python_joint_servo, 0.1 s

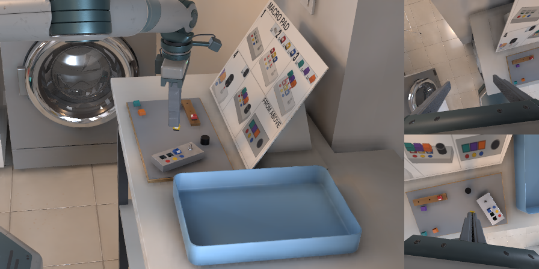R joints 106 27 -117 93 -76 70 73, 646 -143 79, 0 0 -100, -21 -98 0, 2. L joints 103 41 -90 79 98 -100 39, 690 312 230, 0 0 -100, 0 -100 0, 128. Torso joints 637. Camera 539 -1495 868, 11 85 -52, 99 -10 5
right.servo_j([1.850, 0.466, -2.041, 1.623, -1.334, 1.222, 1.268])
right.gripper.move(0.002)
left.servo_j([1.799, 0.711, -1.576, 1.381, 1.713, -1.742, 0.681])
left.gripper.move(0.128)
torso.move(0.637)

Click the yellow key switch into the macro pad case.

right.servo_j([1.845, 0.601, -2.022, 1.703, -1.382, 1.255, 0.739])
right.gripper.move(0.000)
